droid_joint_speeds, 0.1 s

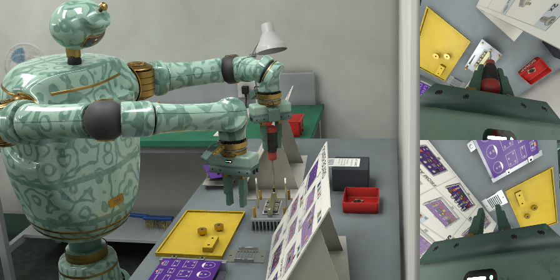R joints 103 2 -104 63 -108 98 -65, 545 6 174, -1 -1 -100, -100 -7 1, 25. L joints 91 63 -79 106 130 -119 -141, 462 332 208, 0 -1 -100, 69 72 0, 29. Torso joints 334. Base. Camera 1336 -1172 754, -56 78 -29, 82 56 -8

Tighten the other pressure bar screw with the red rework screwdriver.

[0.00, 0.02, 0.00, 0.03, 0.00, 0.00, 0.02, 0.77, 0.14, 0.01, -0.04, 0.03, 0.11, -0.07, 0.25, 0.82, 0.000, 0.000, 0.000, 0.00]
